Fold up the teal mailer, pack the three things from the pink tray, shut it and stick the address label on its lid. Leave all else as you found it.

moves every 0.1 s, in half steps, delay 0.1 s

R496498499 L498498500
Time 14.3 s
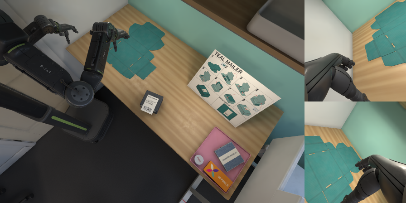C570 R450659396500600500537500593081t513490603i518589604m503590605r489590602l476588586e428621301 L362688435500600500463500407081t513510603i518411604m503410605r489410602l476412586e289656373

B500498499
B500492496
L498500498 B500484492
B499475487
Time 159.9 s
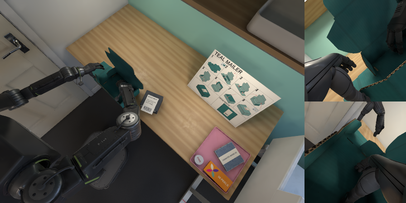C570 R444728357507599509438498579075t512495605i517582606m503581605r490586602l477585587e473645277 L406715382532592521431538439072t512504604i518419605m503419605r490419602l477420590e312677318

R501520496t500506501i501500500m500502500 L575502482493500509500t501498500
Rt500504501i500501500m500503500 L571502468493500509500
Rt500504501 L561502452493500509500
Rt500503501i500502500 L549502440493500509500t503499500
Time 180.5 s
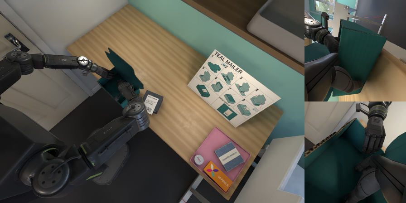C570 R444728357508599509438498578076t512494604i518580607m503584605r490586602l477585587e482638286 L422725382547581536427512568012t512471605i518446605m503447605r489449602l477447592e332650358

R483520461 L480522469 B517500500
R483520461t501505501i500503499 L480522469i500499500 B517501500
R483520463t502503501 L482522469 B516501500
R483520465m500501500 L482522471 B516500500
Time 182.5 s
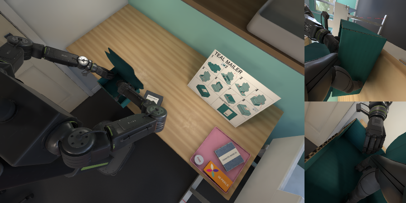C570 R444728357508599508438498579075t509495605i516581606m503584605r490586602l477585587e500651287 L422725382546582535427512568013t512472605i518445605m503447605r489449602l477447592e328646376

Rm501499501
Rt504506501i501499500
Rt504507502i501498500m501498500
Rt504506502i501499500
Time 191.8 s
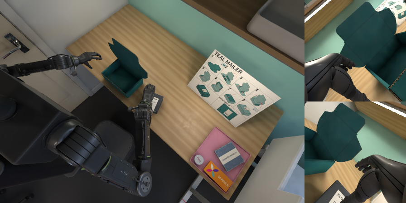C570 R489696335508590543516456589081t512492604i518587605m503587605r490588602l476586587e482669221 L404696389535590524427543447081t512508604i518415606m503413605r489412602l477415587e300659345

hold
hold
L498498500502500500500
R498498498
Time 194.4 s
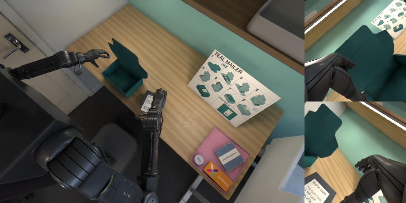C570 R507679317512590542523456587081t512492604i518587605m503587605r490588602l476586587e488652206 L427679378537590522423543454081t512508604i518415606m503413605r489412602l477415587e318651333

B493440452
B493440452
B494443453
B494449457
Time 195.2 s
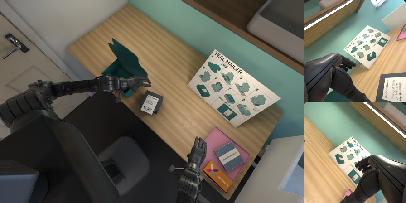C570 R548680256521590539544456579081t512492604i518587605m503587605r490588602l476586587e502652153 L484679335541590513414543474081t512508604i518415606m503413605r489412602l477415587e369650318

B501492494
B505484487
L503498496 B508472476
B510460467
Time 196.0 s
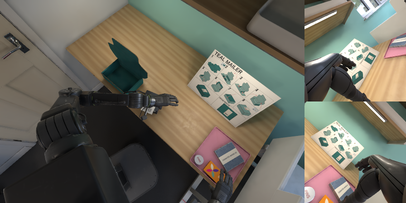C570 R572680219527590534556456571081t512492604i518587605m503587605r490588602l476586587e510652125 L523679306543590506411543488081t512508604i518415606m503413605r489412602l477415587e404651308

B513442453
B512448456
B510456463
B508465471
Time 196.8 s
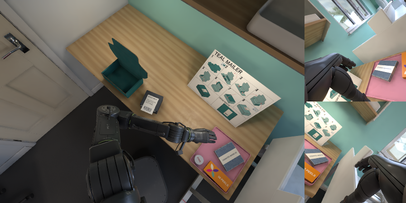C570 R593680171533590529568456559081t512492604i518587605m503587605r490588602l476586587e515653087 L560679266543590498410543505081t512508604i518415606m503413605r489412602l477415587e447650288

hold
hold
hold
hold
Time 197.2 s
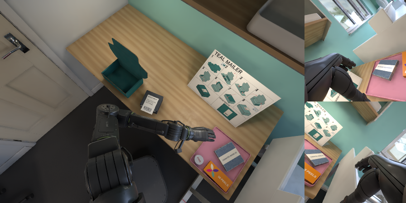C570 R593679172533590529568456559081t512492604i518587605m503587605r490588602l476586587e516652087 L560679267543590498410543504081t512508604i518415606m503413605r489412602l477415587e447651288

hold
hold
hold
hold
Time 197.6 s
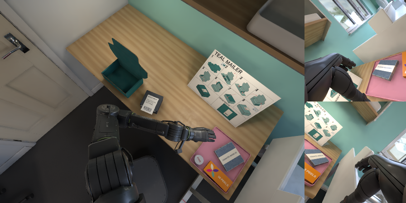C570 R593679172533590529567456560081t512492604i518587605m503587605r490588602l476586587e516652087 L560679267543590498410543504081t512508604i518415606m503413605r489412602l477415587e447651288

hold
L503500480503496508500t501493501i500502500m500505500r500505500l500504502
L508502461505492519500
L515506439510490528500r500505500
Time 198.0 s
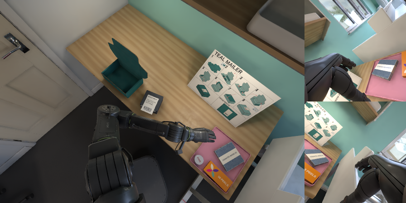C570 R593679172533590529568456559081t512492604i518587605m503587605r490588602l476586587e516652087 L560679265541591499409541504076t513505605i518417606m503415605r489415602l477417588e448651287

L518510428511488534500i500499499m500504500r500503500
L520522426511488536500i500497499
L518540428511488534500
L515566435510490532500t500491501i500497500m500502500r500501500
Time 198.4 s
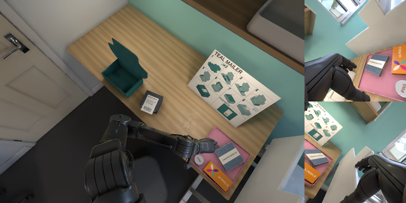C570 R593679172533590529568456559081t512492604i518587605m503587605r490588602l476586587e516652087 L563683255523597507403523499068t513501605i517421607m503420605r489419602l477420590e459660279

L512588441508492527500t499500500i500494498m501500500
L511604449507494523500i500497498m500499500
L510610457505494521500i500500499m500499500
L507602465504496517500t500498500i500501500m500501500
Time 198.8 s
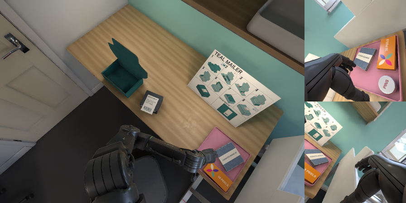C570 R593679171533590529568456559081t512492604i518587605m503587605r490588602l476586587e515652087 L565697245507599512400508495069t512500605i517417605m504420605r489419602l477420590e469667268

L506588471504496515500t501483500i500507502m500505500
L503558480t500498500i500502500m500501500
Lt500505499m500499500
hold
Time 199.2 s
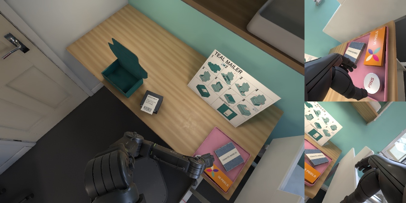C570 R593679171533590529568456559081t512492604i518587605m503587605r490588602l476586587e515652087 L566711241499599514400500493058t513492605i517422606m503422605r489420602l477420590e472670261

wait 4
L498498502
hold
hold
L500532502500508500500
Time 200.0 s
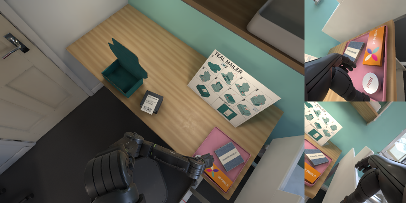C570 R593679171533590529568456559081t512492604i518587605m503587605r490588602l476586587e515652087 L566711241499599514400500493068t513501604i517420605m503421605r489420602l477420590e472670260

L502564502500514500500
L502580502500514500500
L502572502t500497500i500502500m500503500r500503500l500503501
L500554500t500491500i500508500m500508500r500509500l500508502
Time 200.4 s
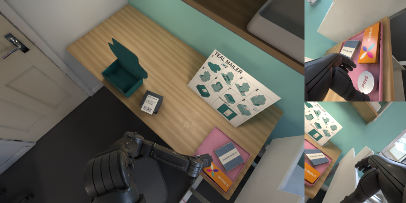C570 R593679171533590529568456559081t512492604i518587605m503587605r490588602l476586587e515652087 L566719241499599514400500499068t513501604i517420605m503420605r489420602l477420590e473670261

L500538500t500487500i500511500m500512500r500513500l500512502
Lt500489500i500511500m500511500r500511500l499505500
Lt500495500i500501500m500501500r500505500l499502499
Lt501484499i500505500m500502499
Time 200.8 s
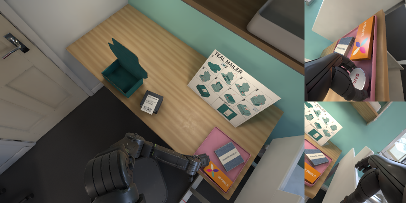C570 R593679171533590529568456559081t512492604i518587605m503587605r490588602l476586587e515652087 L567727241500599514400500500051t512493604i517430605m503429606r489431602l478432593e473670259

Lt502471495i500511499m500505499
Lt503467492i500515498m500509498
Lt503467491i500518497m500513498
L498502500i500519497m501514497r500503500l500504500
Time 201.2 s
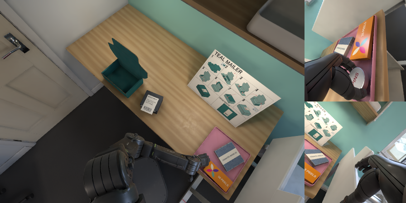C570 R593679171533590529567456559081t512492604i518587605m503587605r490588602l476586587e516652087 L567727241500599514400500500048t513489605i517429605m503428605r489433602l477430592e473670259

L498500500
L498494500l500503500
R498498502t500502501i500498501m500498500r500498500l500498501 L498482500t502470493i499518498m501513498r500504500
R497498510498500502500 L496452499t501473493i499517498e498494518
R494500525495500503500r500498500 L494422499t501475494i499516498m500512498
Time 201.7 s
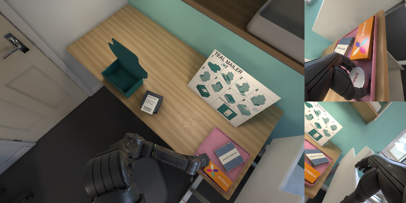C570 R593679171533590529568456559081t512492604i518587605m503587605r490587602l476586587e516652087 L567726241500599514400500500048t513489605i518429605m503428605r489435602l477434592e473670259

R491502563490498511500 L488402498t501477495i499514498m500511498
R488504603483496518500 L484396498t501478496i499513499m501510499r501502500
R486506631479496523500 L484406500498500498500i499512499r501501500
R484508643476496525500 L481420509497500495500t500478496m501509499
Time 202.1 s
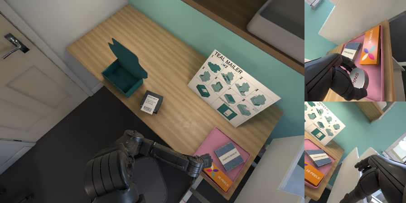C570 R592680179528593525569463562079t512494605i518585606m503585605r490585602l476584588e520657095 L565712240500599514400500500048t513490604i518430605m503429605r489436602l477434592e472669263

R483524639479496523500 L473432537494502483500
R484542629481494522500 L461440565490504470500t500476495i499514499m500510498
R484566613483494520500 L451450588487506460500t501472494i499515498m500511498r500502499
R486582601483496518500 L448458596484506455500t501471493i499516498r500503499
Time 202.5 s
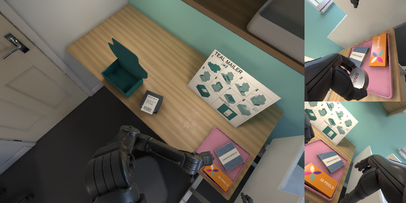C570 R590685202514598513572481567079t512494605i518585606m503585605r490585602l476584588e530666118 L562700245508599511400508501048t513490604i518430605m503429606r490435602l477434592e466666269

R487600591486496516500 L450466596484508455500t501470493i500517498m501512498
R488608583486498514500e517502583 L455472589486508458500
R491602567488498511500e523494564 L469480566490506468500
R493586552493498507500e519492549 L480488540493504479500
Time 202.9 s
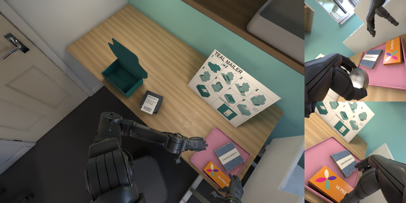C570 R588700218504600504571495570079t512494605i518585606m503585605r490585602l476584588e533667135 L555694260532595502405532503048t513490604i518430605m503429606r489436602l477434592e447655282

R496556528 L491494519t501472494i499515498m501511498
R499528510500500502500 L495496505
Lt501474494i499514498m500510498
Lm500510498
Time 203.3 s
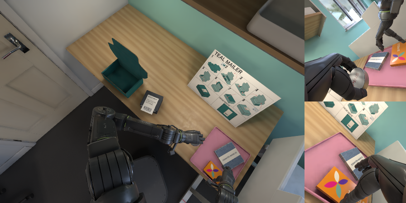C570 R587711225500600500571500571079t512494605i518585606m503585605r490585602l476584588e536666141 L553693266541591498409541503048t513490604i518430605m504429606r489436602l477434592e442651285

R498500498
Lr500502500
Lt500475495
hold
R501500496 L499498496
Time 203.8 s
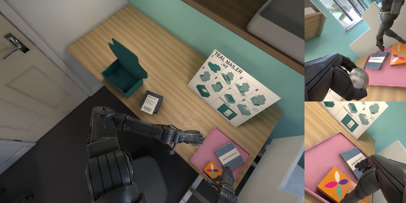C570 R587711225500600500571500570079t512494605i518585606m503585605r490585602l476584588e536667141 L553693266541591498409541503048t513490604i518430605m503429605r489436602l477434592e442651285

Li499513498r501501500
L499500496
hold
hold
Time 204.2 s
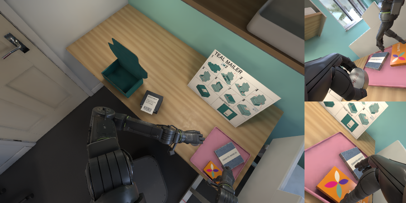C570 R587712225500600500571500570079t512494605i518585606m503585605r490585602l476584588e536666141 L553693265541591498409541503048t512490604i518430605m503429605r489435602l477434592e442651285

hold
R498530500
R498560502
R496574501
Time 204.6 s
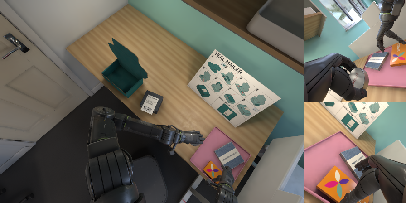C570 R587714225500600500571500570079t512494605i518585606m503585605r490585602l476584588e536667141 L553693265541591498409541503048t512490604i518430605m503429605r490435602l477434592e442651285

R498566502
R501546504
R507528507t500502500m500497500r500498500l500501500
R507518505t500508500i500494500m500491500r500492500l500496502 Lt501476495i499513499r500502499
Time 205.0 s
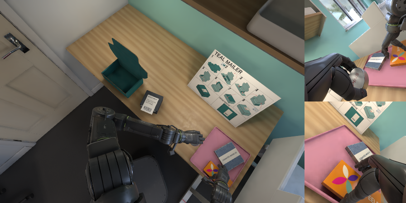C570 R587724226500600500571500570079t512494605i518585606m503585605r490585602l476584588e534667144 L553693265541591498409541503048t512490604i518430605m503429605r490435602l477434592e442651285

R506516503t500511500i500491500m500488500r500488500l500492503
R502516500t500501500i500491499m500495500l500491504
R500514498i500498499m500495500r500496500l500495502
Ri500497500m500498500r500499500 Lt502474495i499514499m501510498
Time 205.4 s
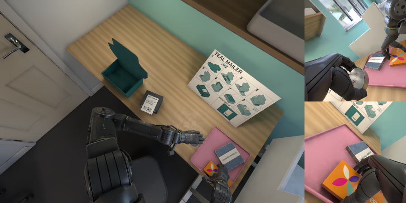C570 R588726227499600500571501570071t512492603i518575605m503575605r490574602l477575592e535666146 L552693265541591498409541503048t513490604i518430605m503429605r489436602l477434592e442651285

Rt501513502r500497500l500497500 L502498498
Rt502526503i500491501m500496500
Rt502539501i500486500m500493499 Lt501473494i499515498
R499508494t503542499i500486499m500492499
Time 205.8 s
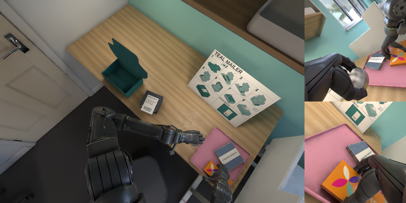C570 R588726227499600499571502570068t511492603i518571606m503572605r490572602l477572592e536666147 L553693265541591498409541503048t513490604i518430606m503429605r489436602l477434592e442651285

R501500496t503542498i500486498m500492499r500497500l500499500 Lt501472494m501511498
R500476498r500495500
R500444498i499485498m500491499
R493408495t502536497i499484498r500494499l500499500
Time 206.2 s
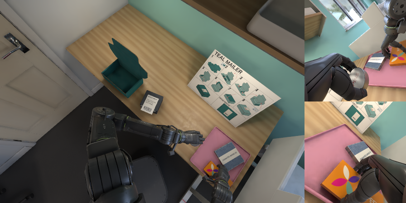C570 R588723227499600499571501570046t512510606i518567605m503568605r490570602l477571592e535666146 L553693265541591498409541503048t513490604i518430605m504429605r489436602l477434592e442651285

R486388488t502519493i499486497m500488498r500500499l500496500e511498467
R477386475503498496500t499482502i501509501m500504501r500501500l500498500e515496452
R475404460505498495500t498473503i501517502m500511501r500506501l500505500e509496439
R481440461505498495500t498472504i501519502m500514502r500506501l500505500
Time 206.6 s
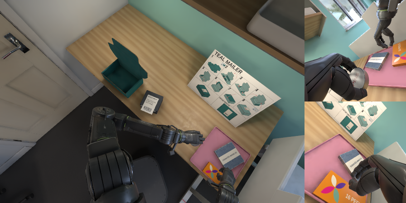C570 R586707225501600501571499570020t514527603i517558604m503561604r490568602l477569592e536666141 L553693265541591498409541503048t513490604i518430605m504429605r489436602l477434592e442651285

R489470474
Rm500503500l500501500
Rl500502500
hold
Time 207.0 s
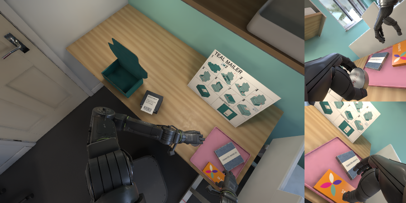C570 R584701221503600503570496571054t512506605i518573605m503572605r490573603l477574592e537666135 L553693265541591498409541503048t513490604i518430605m504429605r489436602l477434592e442651285

Rt500498500i500502500m500502500r500502500l500502499
R502504498t500493500i500507500m500507500r500507500l500506498
R506510497498498502500t500489500i500511500m500512500r500512500l499510496
R512520498497496504500i500510500
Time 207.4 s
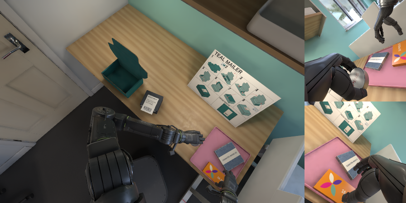C570 R585702221503600502570496571063t512502605i518577606m503577605r490577603l477577591e537666135 L553693265541591498409541503048t513490604i518430605m504429605r489436602l477434592e442651285

R516530498495496505500
R518538499493496507500l500502499
R518542499493496507500
R514546500493496507500
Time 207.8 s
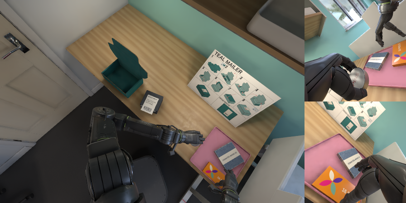C570 R587707221499600499569501573078t512494605i518585605m503585605r490585603l476585588e539665136 L553693265541591498409541503048t513490604i518430605m504429605r489436602l477434592e442651285

R510548501493498507500
R506550503493500507500
R502552502493500507500
R500548502
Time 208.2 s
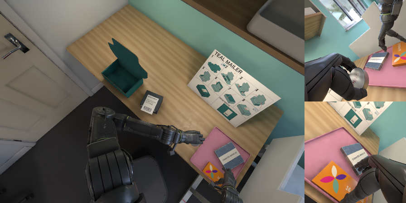C570 R589715221495600495568507573078t512494605i518585606m503585605r490585603l477585587e540664140 L553693265541591498409541503048t513490604i518430605m504429605r489436602l477434592e442651285

R500544500 Lt500473494m501510498
R500540498498500500500
R498538498
R498532498
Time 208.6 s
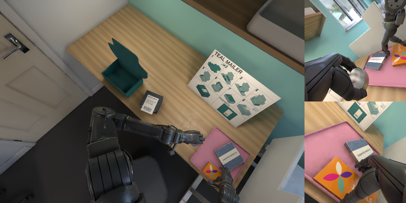C570 R589723222493600493567510573078t512494605i518585606m503585605r490585603l477585587e540664143 L553693265541591498409541503048t512490604i518430605m504429605r489436602l477434592e442651285

R498524498
R498514498
hold
hold
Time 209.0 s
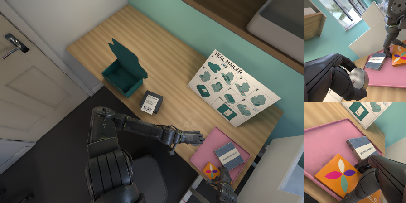C570 R589726222494600493568509573079t512494605i518585606m503585605r490585603l477585587e540665144 L553693265541591498409541503048t512490604i518430605m504429605r489436602l477434592e442651285

hold
R498500498502500500500t501500500
R499496496504500499500
R498492498506500497500
R500490500507500495500
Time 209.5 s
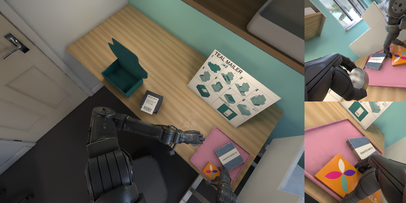C570 R589726222495600494568508573079t512493604i518585606m503584605r490585603l477585587e539665144 L553693265541591498409541503048t512490604i518430605m504429605r489436602l477434592e442651285

R507490507507500493500
R512494512507500493500t500502500i500499500m500498500r500499499l500499501
R512496512507500493500t500505501m500499500r500495499l500496502 Lt502473494r501501500
R509500509t500514502i499495501m500496500r500499500l500499501
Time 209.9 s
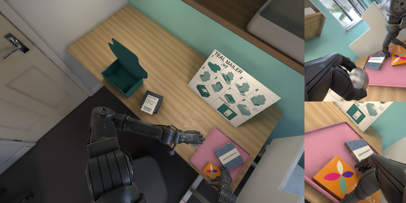C570 R590725223498600498568503573079t513494604i518585606m503585605r490585602l477585588e539665143 L553693265541591498409541503048t512490604i518430605m504429605r489436602l477434592e442651285

R503504505505500495500t500523501i499490502m500494500
R500506500t499498499i500500499m500499500
R498510498505500497500t499492498m500502500
R500512498505500497500t500490498r500503499
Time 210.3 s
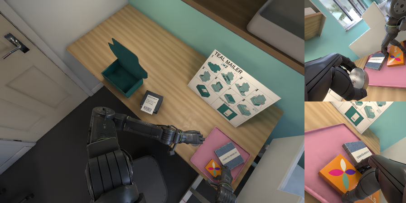C570 R592725224501600501568499573067t513503606i517582606m503582605r490581603l477582589e538665144 L553693265541591498409541503048t512490604i518430605m504429605r490435602l477434592e442651285

Rt500494499r500504499
Rt500499500
hold
hold
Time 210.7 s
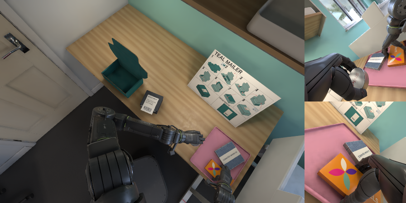C570 R592727224502600503568496573077t512494604i518583605m503584605r490584602l477582589e538666144 L553693265541591498409541503048t512490604i518430605m504429605r490435602l477434592e442651285

Rt500504500i500495500m500497500r500498500l500497501
Rt500506500i500493500m500491500r500491500l500495502
R500500500498500502500t500506500i500493500m500490500r500489500l500495502
Rt500506500i500497500m500495500r500495500l500497501
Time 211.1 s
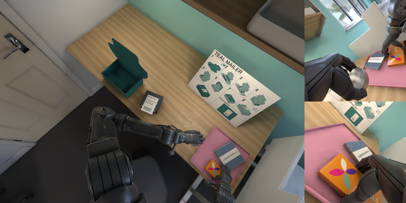C570 R592727224503600503568496573070t513498604i518579605m503581605r490582602l477578591e538666143 L553693265541591498409541503048t512490604i518430605m504429605r490435602l477434592e442651285

R500500500498500502500t500509501i500495501m501500500r500499500l499498500
Rt501523501i500489501m500497500r500498500
R500498500500500502500t502535497i499482500m500493499r500496500 Lt503473494m500511498
R500496500t502537495i499480499m500491499r500495500
